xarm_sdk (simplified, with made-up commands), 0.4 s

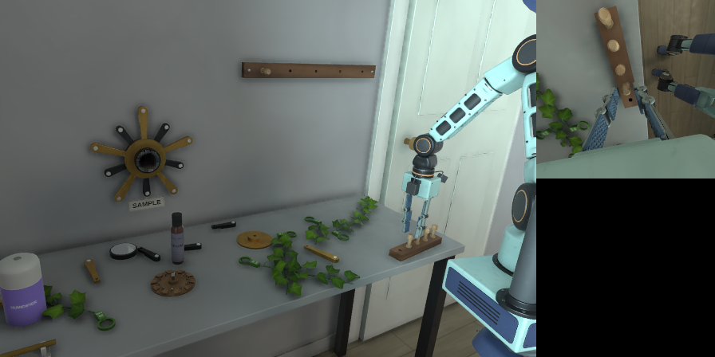R 421 27 87, 1 0 -100, -93 -37 -1, 34. Base. Camera -587 801 635, 91 -26 -32, -25 -97 5
arm.set_servo_cartesian([421.4, 27.0, 87.4, -179.7, -0.3, -68.1])
arm.set_gripper_position(210)
base.move(0.0, 0.0, 0.0)

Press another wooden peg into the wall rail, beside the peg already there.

arm.set_servo_cartesian([421.0, 27.9, 76.4, -179.7, -0.3, -68.1])
base.move(0.1, 0.0, 0.0)
